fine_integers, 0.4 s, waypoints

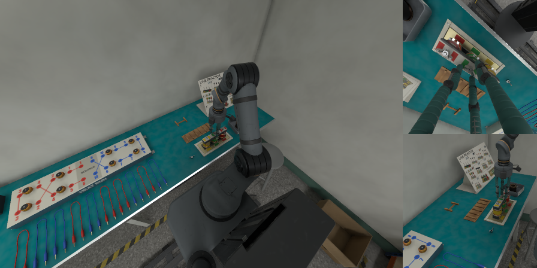R 414 -281 117, 1 0 -100, -98 18 -1, 37. Camera 1 126 828, 50 -35 -79, -58 -82 0
41370,-28084,11707,-20062,24140,-107,3712

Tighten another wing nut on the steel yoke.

41345,-28023,11758,-20092,24180,-130,9
